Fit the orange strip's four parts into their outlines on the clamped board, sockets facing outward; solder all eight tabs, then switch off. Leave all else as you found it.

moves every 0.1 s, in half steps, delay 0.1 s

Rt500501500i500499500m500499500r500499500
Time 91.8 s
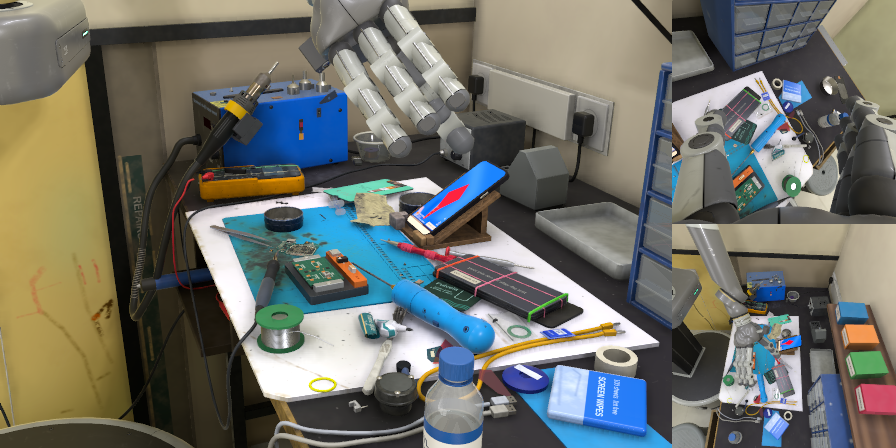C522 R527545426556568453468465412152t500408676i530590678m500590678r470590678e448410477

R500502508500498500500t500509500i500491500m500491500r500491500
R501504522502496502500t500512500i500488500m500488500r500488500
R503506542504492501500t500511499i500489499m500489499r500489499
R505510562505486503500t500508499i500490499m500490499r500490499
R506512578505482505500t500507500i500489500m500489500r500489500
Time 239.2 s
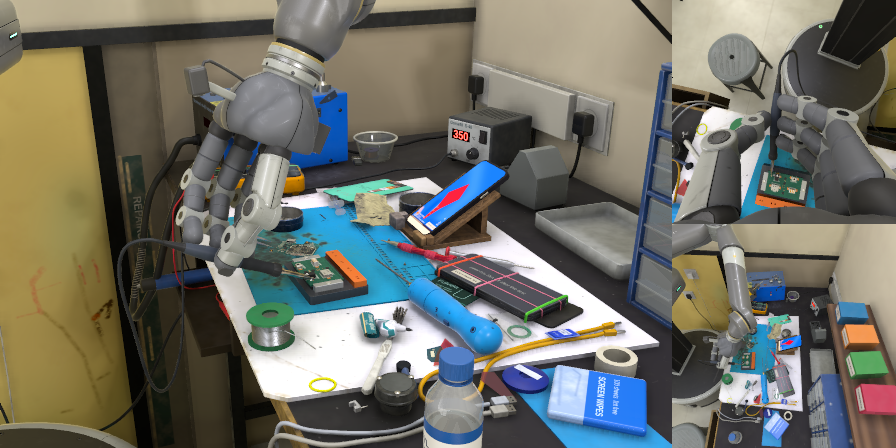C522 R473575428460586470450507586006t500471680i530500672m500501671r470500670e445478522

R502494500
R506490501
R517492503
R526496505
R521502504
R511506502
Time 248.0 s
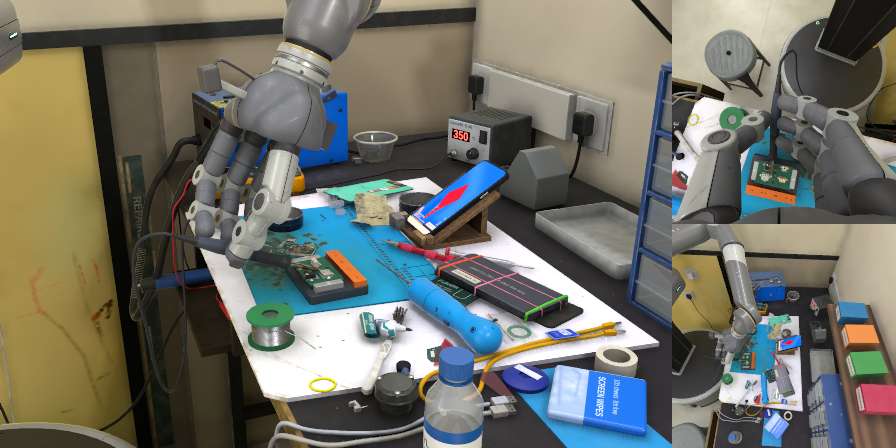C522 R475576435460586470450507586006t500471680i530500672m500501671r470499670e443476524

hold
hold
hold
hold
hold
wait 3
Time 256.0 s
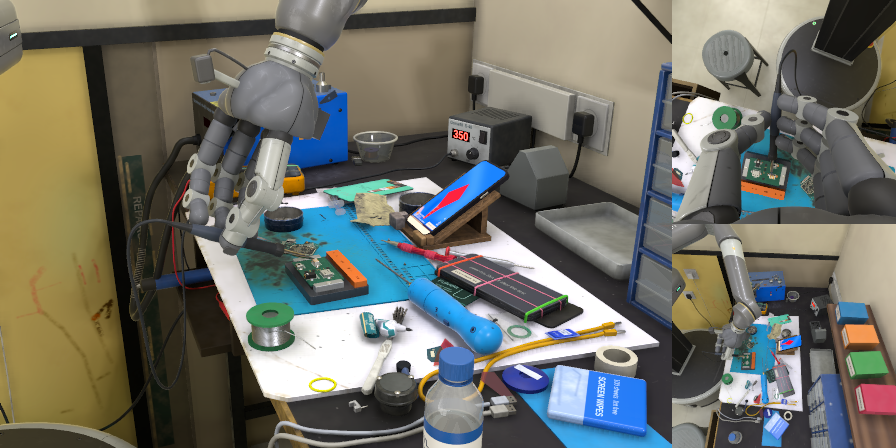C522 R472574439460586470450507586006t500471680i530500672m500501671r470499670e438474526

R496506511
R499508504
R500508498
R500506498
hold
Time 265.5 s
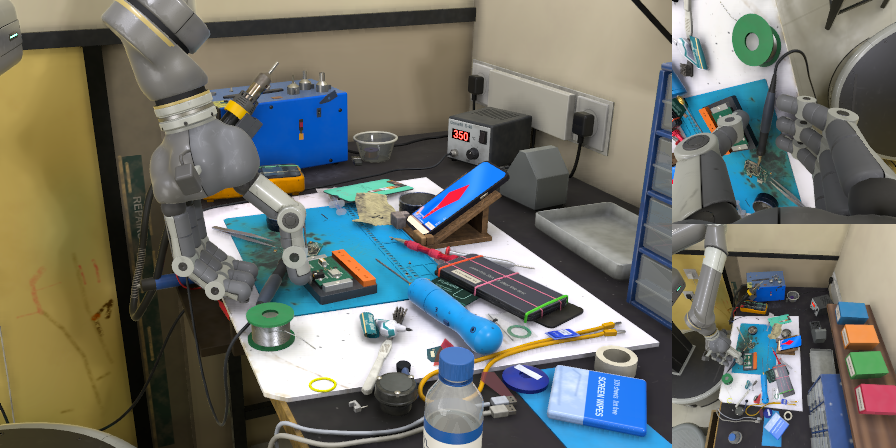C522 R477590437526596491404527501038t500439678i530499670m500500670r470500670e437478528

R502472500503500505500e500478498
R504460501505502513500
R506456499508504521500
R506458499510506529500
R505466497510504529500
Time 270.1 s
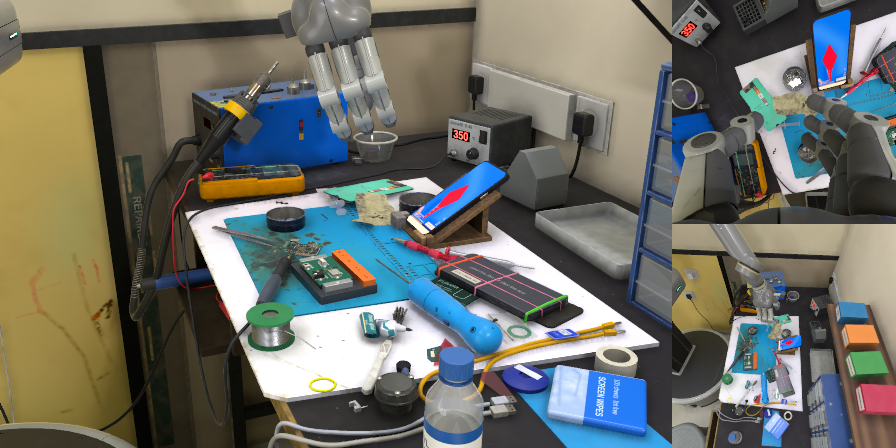C522 R513558503531594512505511401055t500460676i530538678m500538678r470538678e418428511

R546496583497444486500
R549496582495442487500e523526512
R549504582496444489500
R549514580496450489500
R549528568498464490500
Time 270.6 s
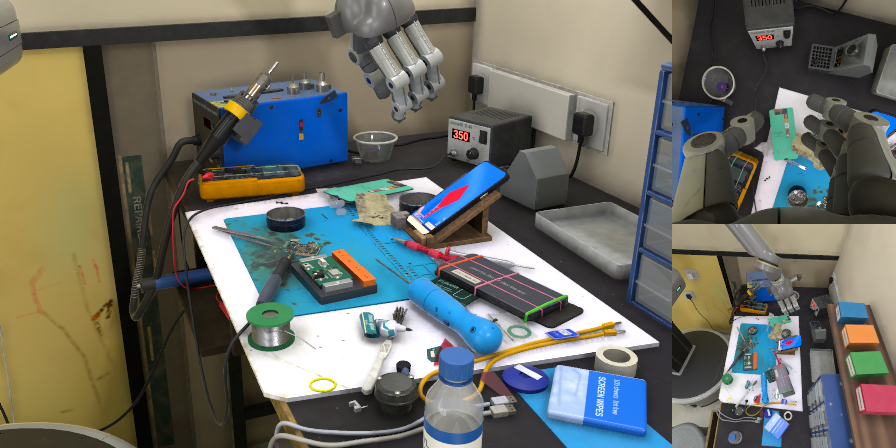C522 R526558526531592525557503418055t500460676i530538678m500538678r470538678e424434514

R541544553501476494500
R536552537502488498500
R532554526
R529556521
R526554519
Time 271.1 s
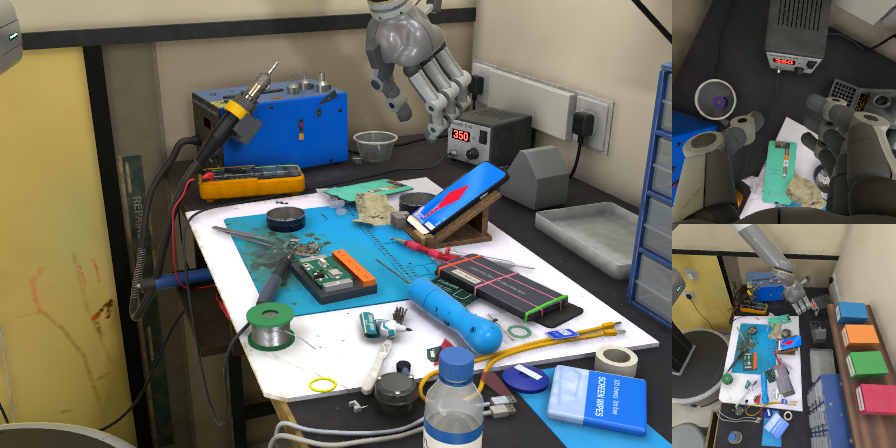C522 R537571539530591529569500428055t500460676i530538678m500538678r470538678e435448517

R522544516
R514528509
R507514505
R502504502500500498500
hold
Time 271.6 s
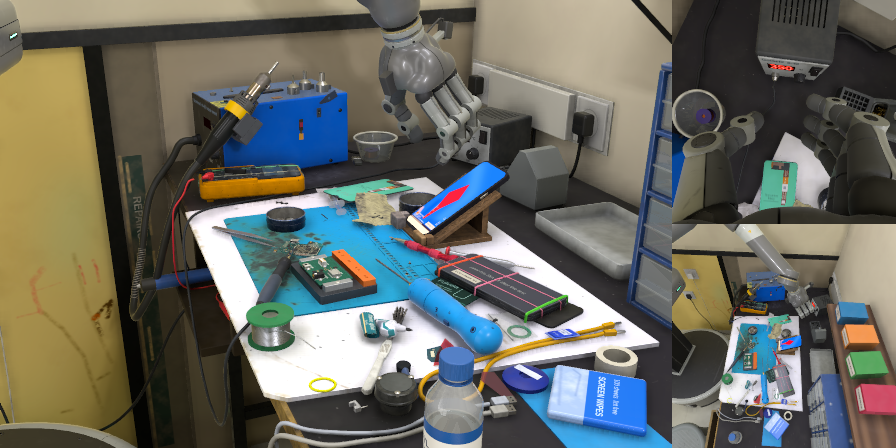C522 R541580542530591529569500428055t500460676i530538678m500538678r470538678e441458519

hold
R500500498
hold
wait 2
R505506505
R510512510
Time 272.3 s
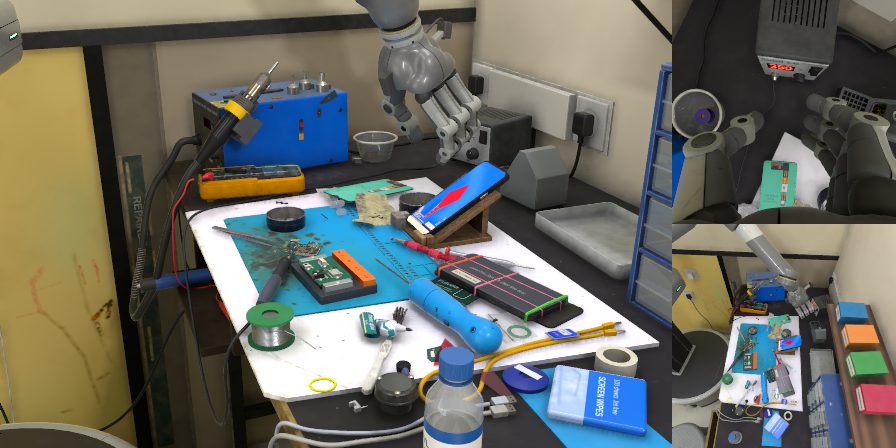C522 R541580542531591529569500428055t500460676i530538678m500538678r470538678e440458519

R515518515
R520520516
R517516515
R513508512
R510502508
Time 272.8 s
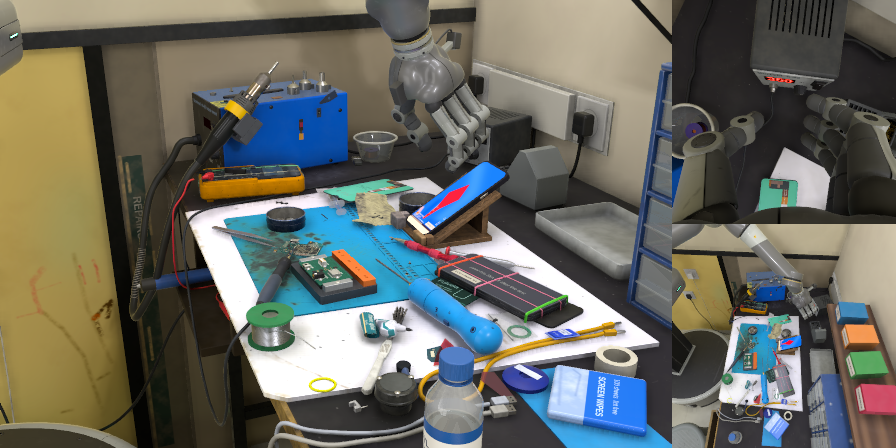C522 R545584546531591529569500428055t500460676i530538678m500538678r470538678e443464520

R509500506
R507502505
R506502507
R505500505
Ri500502501
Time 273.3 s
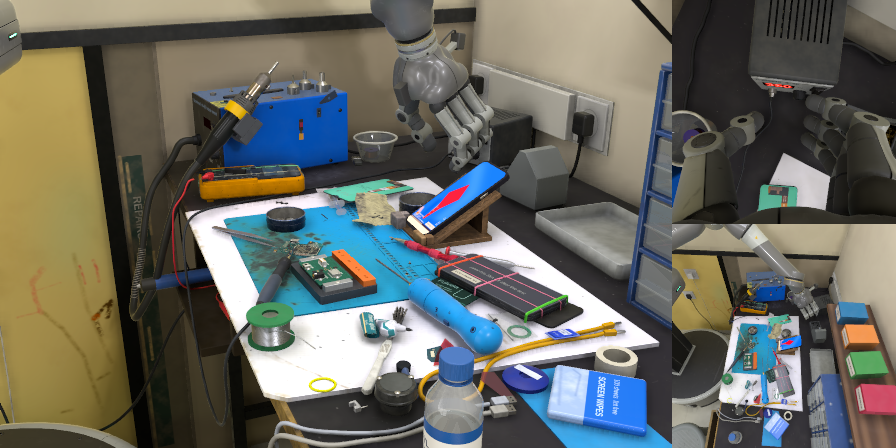C522 R547585547531591529568500427055t500460676i530537677m500538678r470538678e444466520

hold
hold
hold
R493498495t500491500i500511501m500509500r500509500
R483492487t500483500i500522500m500517500r500517500
R478474480502500500500t500476500i500528499m500523500r500524500
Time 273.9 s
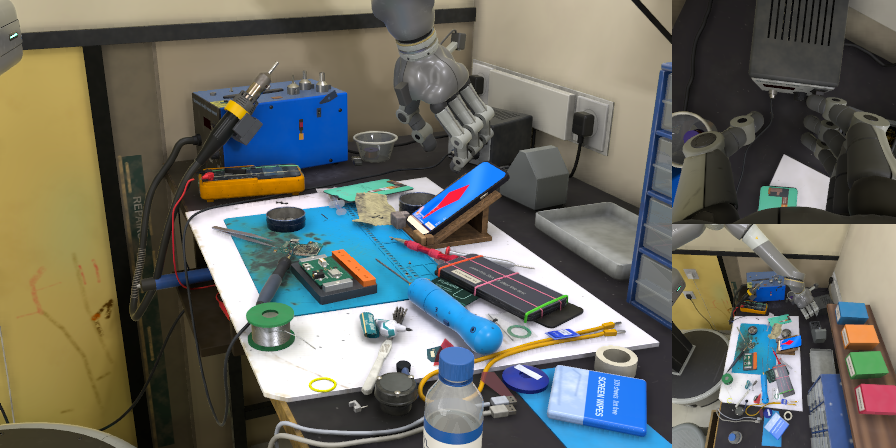C522 R547585547531591529569500427057t500459676i530539678m500539678r470539678e444466520

R477456478504504497500i500517499r500518500
R479438480505506495500i500507500
R484426483505506493500t500495500e464440495
R489422484505506493500i500499500e462442494
R487424486505506495500m500501500
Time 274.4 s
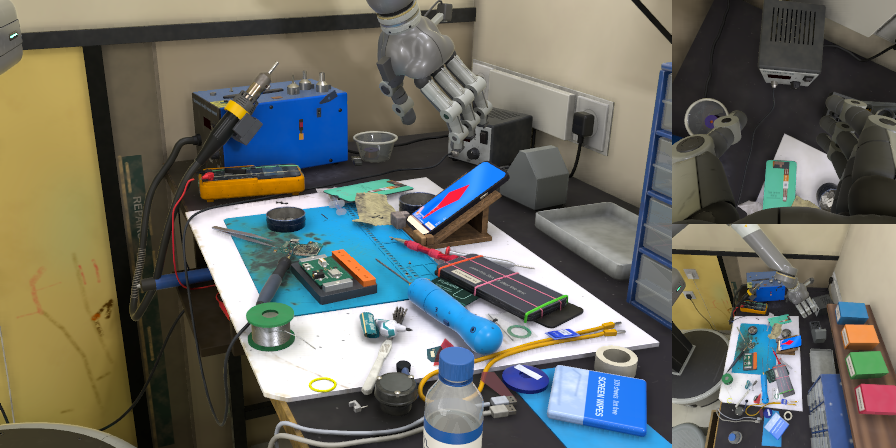C522 R541571542536588531566500425102t500436676i530563678m500561678r470562678e437451518

R489426486505508495500
R491430486505508495500
R492448491503504495500
R495470495502502498500
R500488498
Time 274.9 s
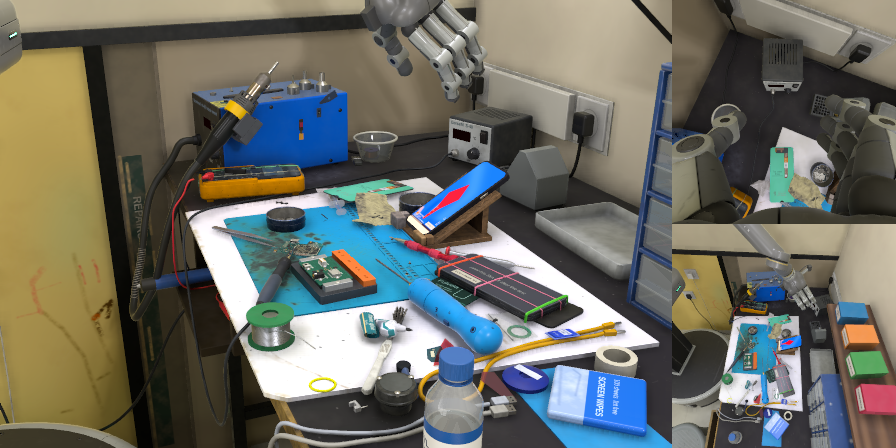C522 R539552539543584533561500421103t500436676i530562678m500562678r470562678e428437514

hold
hold
hold
R500498500
hold
hold
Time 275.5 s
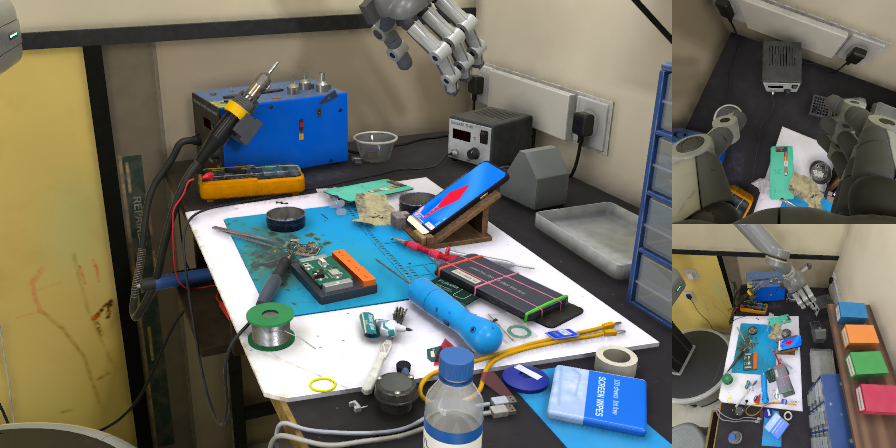C522 R538550538543584533561500421103t500436676i530562678m500562678r470562678e427436514

hold
hold
hold
hold
hold
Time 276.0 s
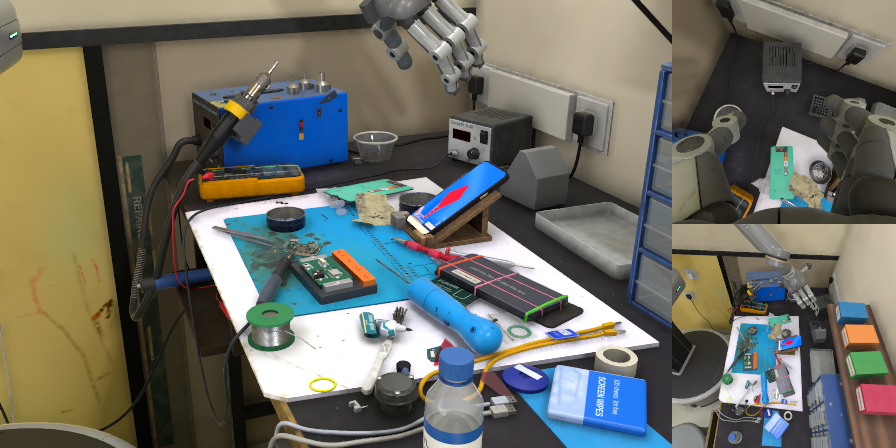C522 R538550538543584533561500421103t500436676i530562678m500562678r470562678e427436514

hold
hold
hold
hold
hold
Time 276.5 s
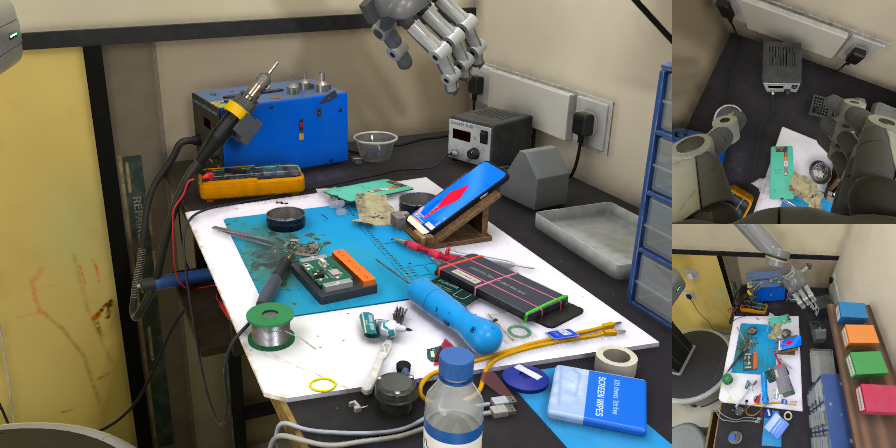C522 R538550538543584533561500421103t500436676i530562678m500562678r470562678e427436514

done
